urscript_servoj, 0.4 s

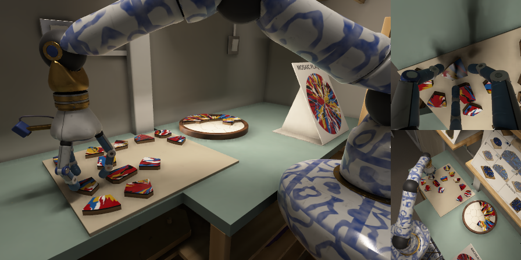R joints -40 54 6 60 -6 66 96, 503 413 43, 1 0 -100, 64 -77 1, 54, tips 0 -35 147, 30 18 146, -30 17 147. Torso joints 522. Base. Camera 28 541 294, 68 -66 -32, -69 -72 1
servoj([-0.7038, 0.9445, 0.1014, 1.0405, -0.0967, 1.1590, 1.6768])
rq_move(159)
set_thumb([0.000, -0.035, 0.147])
set_index([0.030, 0.018, 0.146])
set_middle([-0.030, 0.017, 0.147])
set_torso([0.522])
set_base([0.000, 0.000, 0.0000])

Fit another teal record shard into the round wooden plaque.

servoj([-0.6957, 0.9601, 0.1052, 1.0598, -0.0892, 1.1231, 1.6694])
set_middle([-0.030, 0.017, 0.146])
set_base([0.000, 0.000, 0.0001])
